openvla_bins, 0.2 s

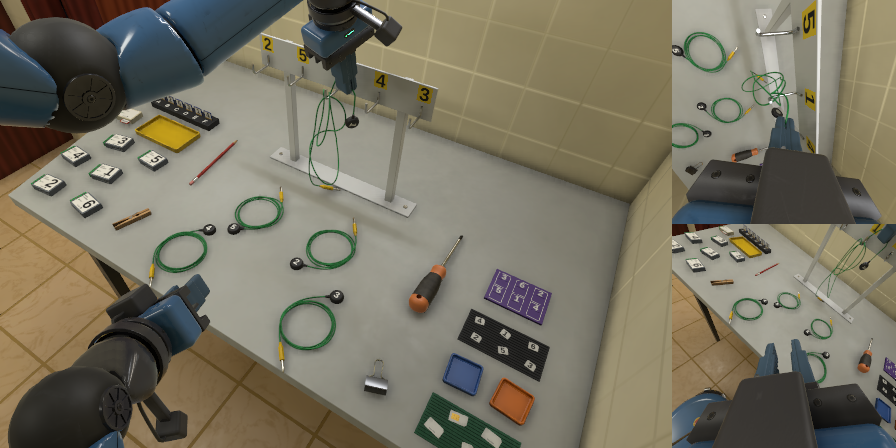R -184 86 525, 3 -26 97, 88 -45 -15, 22. L 16 -230 688, 13 45 89, 74 -64 21, 1. Camera 1424, 2 -67 -74

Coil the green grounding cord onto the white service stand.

128 128 128 128 128 128 60 127 135 129 143 135 153 0
